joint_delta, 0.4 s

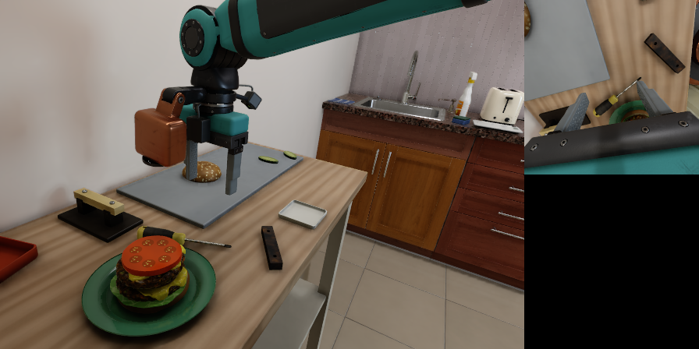R joints 20 -2 109 1 73 -98, 594 -188 102, 0 1 -100, -98 21 0, 78. Camera 361 264 331, 27 -88 -39, -94 -33 9

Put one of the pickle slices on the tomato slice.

R605553450494495397500
